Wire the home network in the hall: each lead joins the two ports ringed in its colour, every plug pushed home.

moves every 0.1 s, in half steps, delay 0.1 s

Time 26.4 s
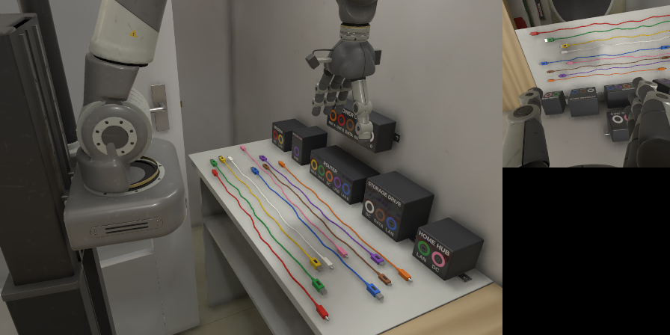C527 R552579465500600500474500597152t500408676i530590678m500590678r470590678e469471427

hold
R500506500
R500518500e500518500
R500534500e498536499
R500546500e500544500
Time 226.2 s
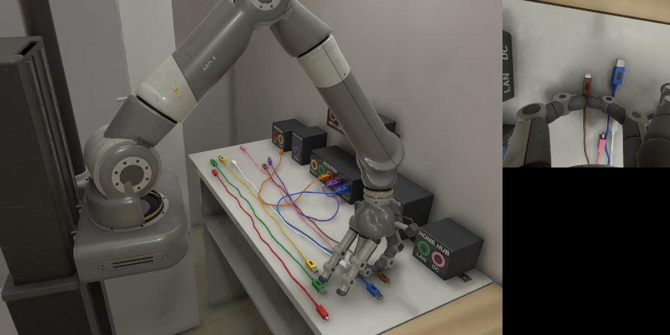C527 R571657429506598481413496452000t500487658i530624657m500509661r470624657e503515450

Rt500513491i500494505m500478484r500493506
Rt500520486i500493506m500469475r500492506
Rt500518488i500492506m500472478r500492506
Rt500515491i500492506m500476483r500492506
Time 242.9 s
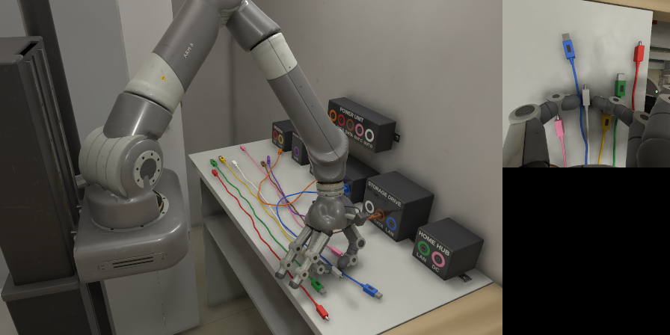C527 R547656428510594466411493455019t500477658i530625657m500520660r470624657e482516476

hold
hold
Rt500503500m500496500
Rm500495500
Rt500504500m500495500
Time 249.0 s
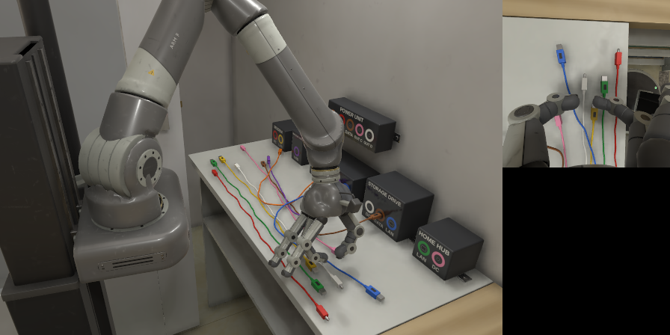C527 R544645425510594467408496461020t500477658i530624657m500521660r470625657e474508472

hold
hold
R500512500505510502500t500502499m500498499r500499501
R502524501514520504500t500505498i500496504m500493497r500496504
R503528497517524506500t500502499i500500501m500497499r500499501
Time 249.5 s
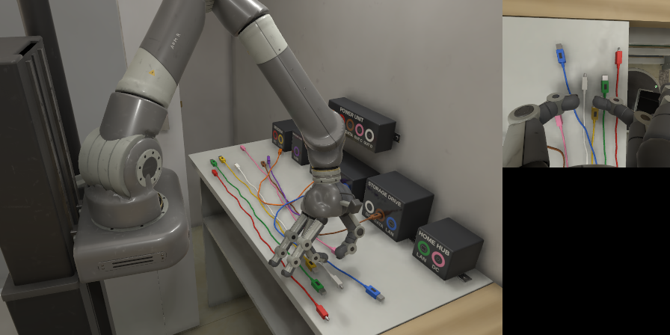C527 R544647425507595469406496466019t500478657i530624657m500520659r470625657e478509470

R502526496517522506500t500505498i500495504m500493497r500497503
R500530500512516503500t500499501i500502498m500503502r500502498
R500536500506510501500i500504496
R500530500i500503497
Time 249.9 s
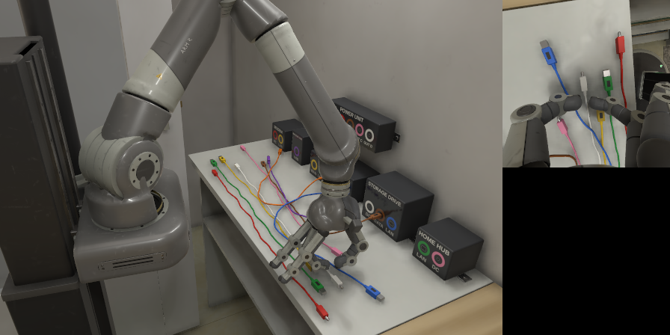C527 R544654425500598478402496480012t500481657i530619662m500516658r470623659e487512467

R500520500i500505496
Ri500503497
R500502500i500503497
Rt500499501i500505496
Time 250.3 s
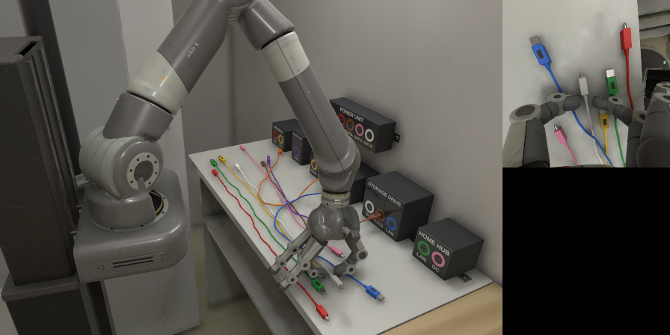C527 R544658425500598479402496481016t500479657i530620661m500519660r470625657e489513467

Ri500503497
hold
R500504500t500499501i500505496
Ri500505496
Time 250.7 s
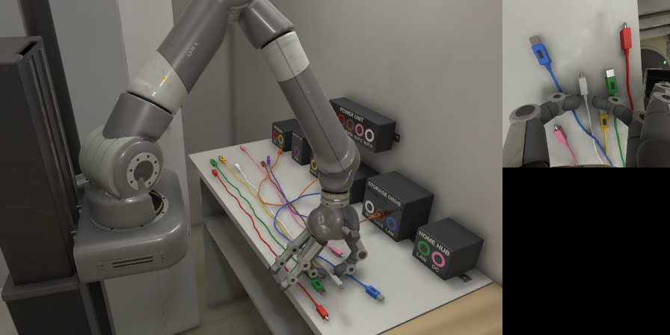C527 R544658425500598479402496480017t500479657i530619662m500519660r470625657e489513466

Rt500498502
Ri500503497
hold
R500504500
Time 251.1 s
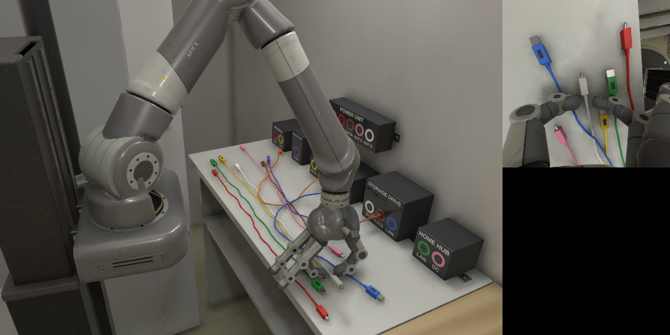C527 R544658425501598479402496480017t500479657i530624657m500519660r470625657e489513466

Rt500503501m500496500
Rt500504501m500495500
Rm500495500
Rt500503501m500495500
Rt500503501m500495500
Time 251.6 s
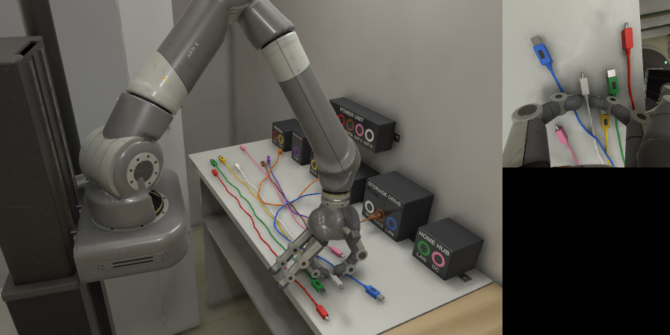C527 R545658425501598479402497480009t500482657i530624657m500514660r470625657e489513466

Rt500503500m500495500
Rt500504500m500495500
Rm500495500
Rt500499501m500495500
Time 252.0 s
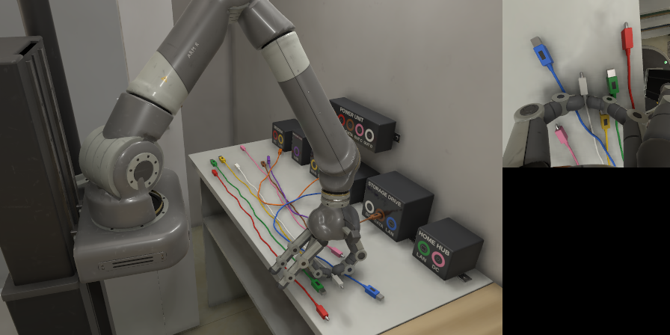C527 R544658425501598479402497480001t500485657i530624657m500509660r470625657e489513466

Rt500506497i500497503m500489494r500497503
Rt500514492i500493506m500478485r500493506
Rt500520487i500493506m500471476r500493506
Ri500492506m500471477r500492506
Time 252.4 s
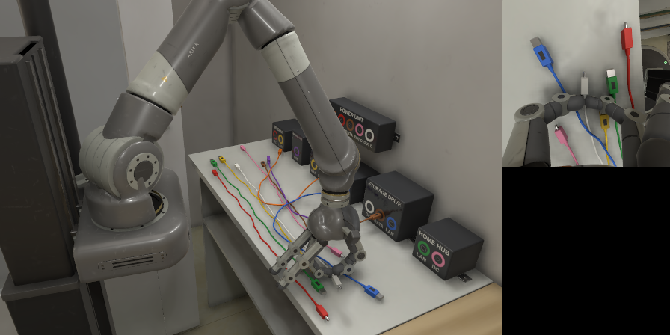C527 R544658425500598479402496480000t500486657i530620661m500507660r470621660e489513466

Rt500519488i500492506r500492506
Ri500492506m500472478
R500504500500500500500i500492505r500492506
Ri500492505m500471477
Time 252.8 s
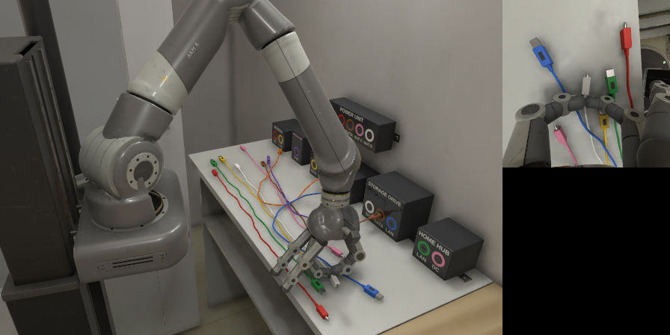C527 R544658425500598479402496480000t500487657i530611668m500507660r470619662e489513466

Rt500519488i500509493r500507494
Ri500517487r500513488
Ri500517487r500515485
Ri500510491r500506494
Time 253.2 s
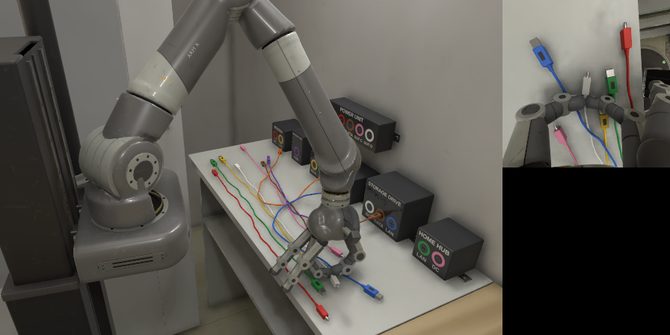C527 R544658425500598480402496480000t500487657i530619661m500507660r470627654e489513466

Rr500497503
Ri500502498r500496504
Rr500497503
hold
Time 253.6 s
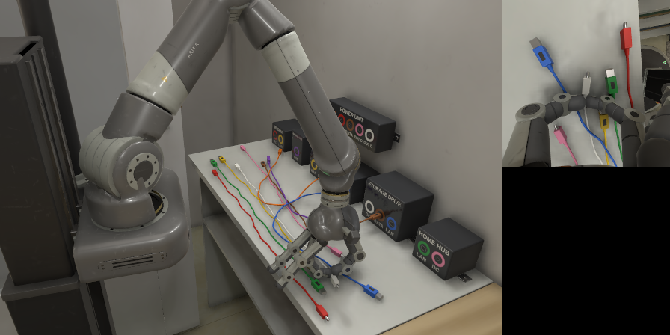C527 R544658425500598480402496480000t500487657i530626655m500507660r470626656e489513466

hold
hold
R498484499
R494462495500498500500
R486442492500492500500
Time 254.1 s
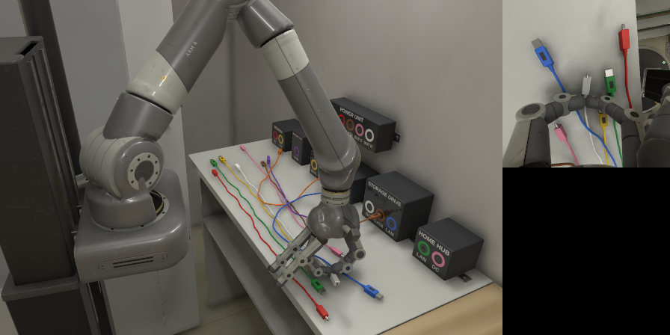C527 R544654425500598480402496480000t500487657i530626655m500507660r470625657e486510465

R480432486500482500500
R475426482500472500500
R471426481499468502500e431440443
R473432481499470502500
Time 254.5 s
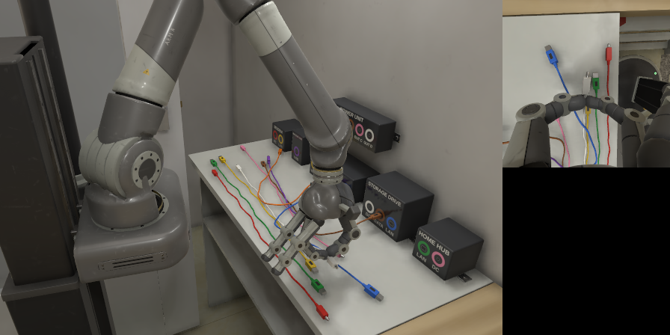C527 R538638422504598480408496461000t500487657i530626655m500507660r470625657e471497455

R477442483499476502500
R483458488497484501500
R490472493497490501500
R495484496
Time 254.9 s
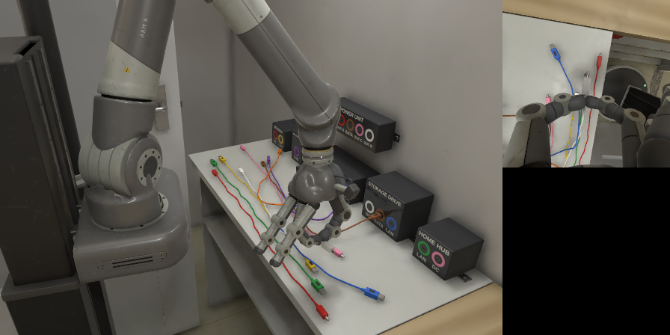C527 R534628419507598481414496449000t500487657i530626655m500507660r470625657e461490446

R497492497500498500500
hold
hold
hold
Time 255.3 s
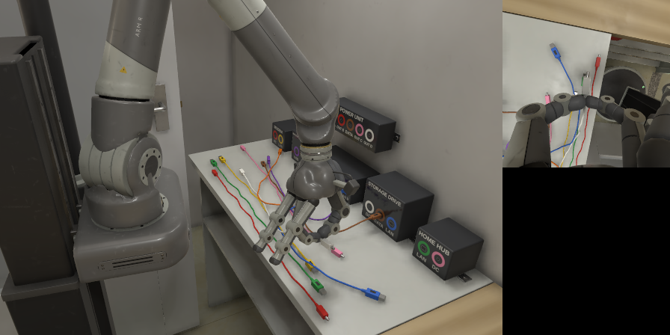C527 R534627418507598481415496448000t500487657i530626655m500507660r470625657e460490444

hold
hold
R501502522499494502500
R503506547499486502500
R504508563501470503500
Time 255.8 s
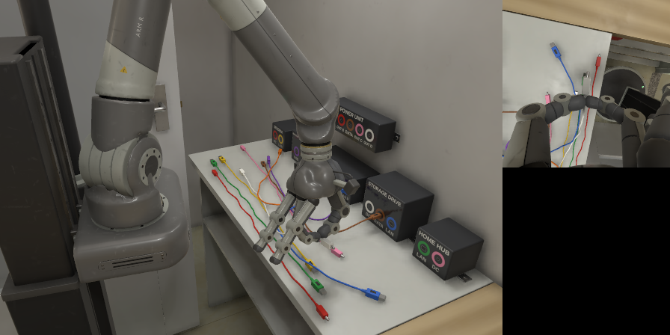C527 R534627422507598481417495445000t500487657i530626655m500507660r470625657e459490446

R505508570502452505500
R506510569501444507500
R506512564499444506500
R507516558500444504500
